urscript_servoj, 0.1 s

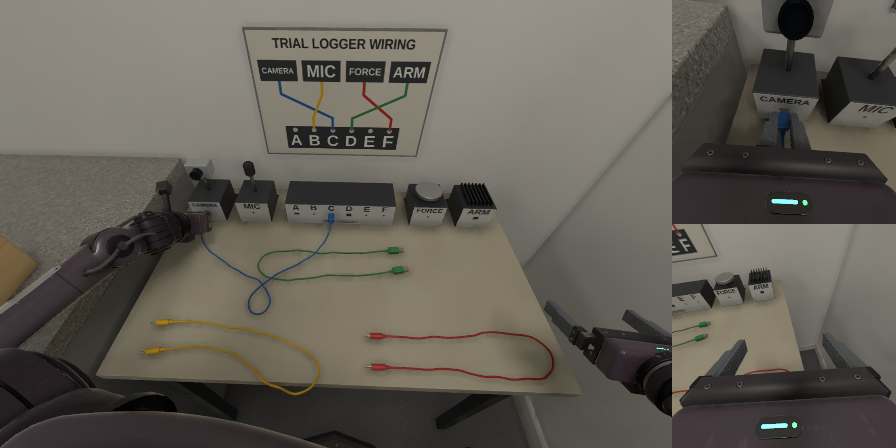R joints -28 24 37 140 -57 -32 -121, 447 -310 161, 86 14 -49, 16 -99 1, 110. L joints -27 58 17 102 -19 -27 -109, 532 527 51, 79 23 -58, 28 -96 0, 16. Torso joints 686. Base. Head 17 47. Camera 128 25 596, 65 20 -73, 30 -95 0
servoj([-0.4882, 0.4167, 0.6539, 2.4515, -0.9885, -0.5514, -2.1079]) # right
rq_move(0) # right
servoj([-0.4778, 1.0187, 0.3050, 1.7830, -0.3402, -0.4757, -1.9029]) # left
rq_move(218) # left
set_torso([0.686])
set_base([0.000, 0.000, 0.0000])
set_head([0.3036, 0.8234])

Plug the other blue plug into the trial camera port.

servoj([-0.4829, 0.4200, 0.6480, 2.4468, -0.9875, -0.5553, -2.1078]) # right
servoj([-0.4226, 1.0315, 0.2609, 1.7503, -0.3422, -0.4699, -1.9002]) # left
rq_move(255) # left
set_base([0.000, 0.000, 0.0004])
set_head([0.3016, 0.8237])
